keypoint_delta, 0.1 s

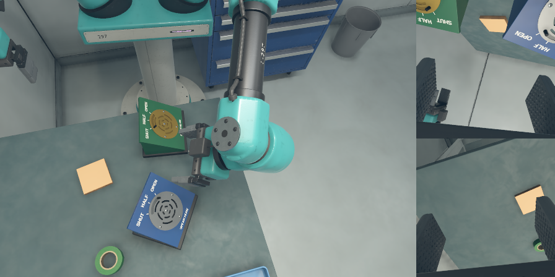R -404 483 376, 0 100 0, 99 0 14, 94. L -23 549 225, -73 66 17, -11 13 -99, 94. Camera 737, 4 90 44, 100 -5 0

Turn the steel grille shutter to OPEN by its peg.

done
